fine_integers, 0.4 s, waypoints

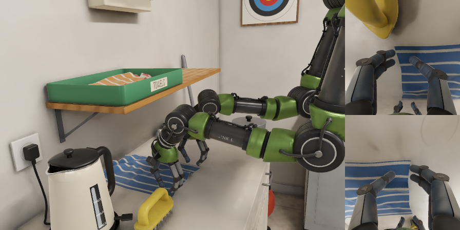R 549 4 37, -2 0 -100, -100 4 2, 31, tips 0 -24 145, 12 23 146, -12 24 146. L 553 213 37, -2 1 -100, 98 -19 -2, 30, tips 0 24 145, 12 -23 146, -12 -23 147. Base. Camera 164 905 482, 44 -86 -26, -89 -44 -5
54911,374,3701,21633,-22517,-240,3083,0,-2450,14525,1152,2329,14625,-1151,2357,14648,55251,21257,3689,-24094,-19917,166,2971,0,2372,14543,1152,-2322,14647,-1152,-2297,14655,0,0,0

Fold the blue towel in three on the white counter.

55405,634,1460,21925,-22290,-126,3060,0,-2464,14547,1152,2378,14619,-1152,2392,14635,55963,20917,1519,-24099,-19918,161,2970,0,2419,14544,1151,-2286,14638,-1152,-2332,14645,-18,0,0
